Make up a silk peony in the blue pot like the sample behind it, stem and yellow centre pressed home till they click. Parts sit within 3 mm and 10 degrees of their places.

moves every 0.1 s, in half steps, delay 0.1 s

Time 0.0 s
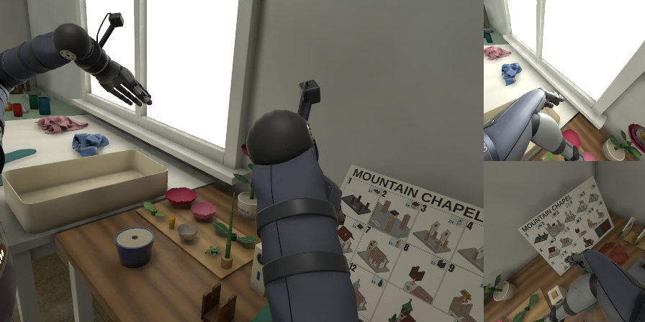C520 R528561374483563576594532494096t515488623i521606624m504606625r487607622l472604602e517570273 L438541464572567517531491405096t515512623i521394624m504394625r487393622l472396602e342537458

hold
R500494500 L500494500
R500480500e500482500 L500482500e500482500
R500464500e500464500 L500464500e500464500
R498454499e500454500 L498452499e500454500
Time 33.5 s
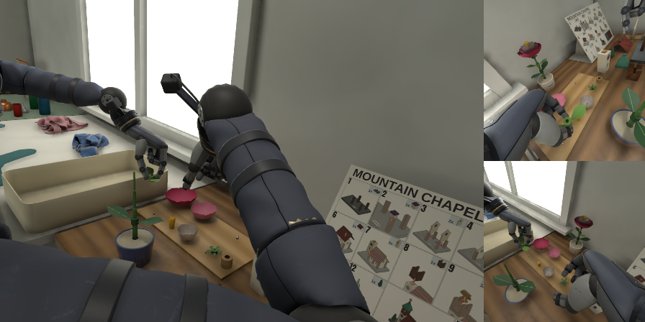C520 R481564393458589518540500592018t515523624i515570626m506544574r490540566l479539559e519553291 L447588446508593464402500478003t515466624i516439625m507456564r490458557l478459551e340534458

L506410451498524499500
L507418444500524500500
L507432437499524502500e558538523
L510460423499522502500
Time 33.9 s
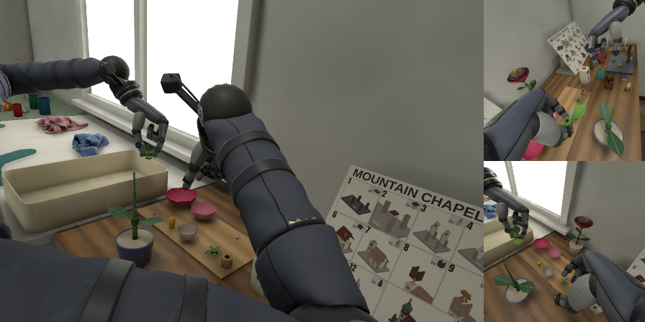C520 R481564393458589518540500592018t515523624i515570626m506544574r490540566l479539559e519553291 L448566433501593463400500498004t515466624i516439625m507455563r490457556l478459551e346540461

L509488415500520500500
L507510434498514499500
L505518458
L501514480
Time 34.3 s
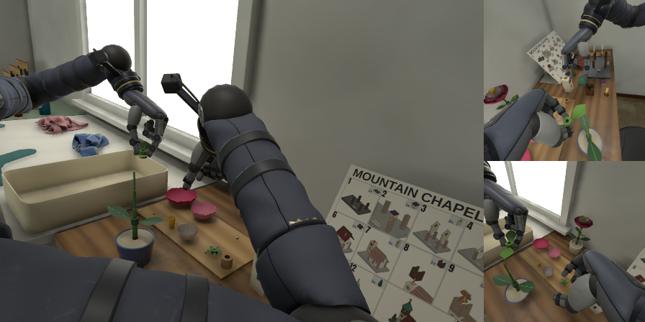C520 R482564393458589518540500591018t515523624i515570626m506544574r490540566l479539559e519552291 L449561418496593464401500512004t515466624i516439625m507455563r490457556l478459551e358547465

hold
L500500500
hold
L500500497
L494502488500494500500
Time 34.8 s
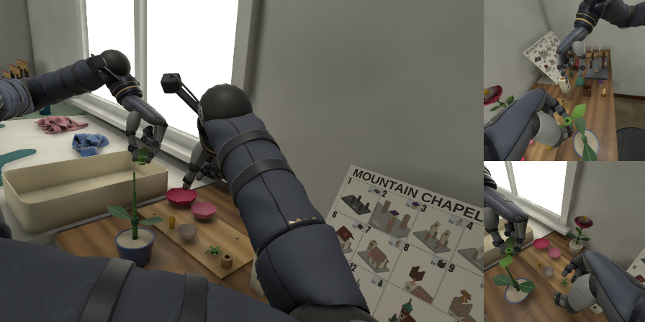C520 R481564393458589518540500592018t515523624i515570626m506544574r490540566l479539559e519552291 L450563415496593463401500513004t515466624i516439625m507455563r490457556l478459551e359548465

L488502477500488500500
L487502474500488500500
L489502478500492500500
L494506488500496500500
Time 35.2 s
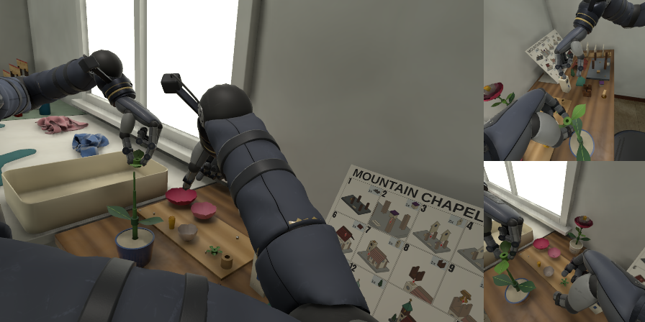C520 R481564393458589518540500592018t515523624i515570626m506544574r490540566l479539559e519552291 L448564411498593463400500506004t515466624i516439625m507455563r490457556l478459551e357546464

L500510497
L500512500
L500514500
L500522500
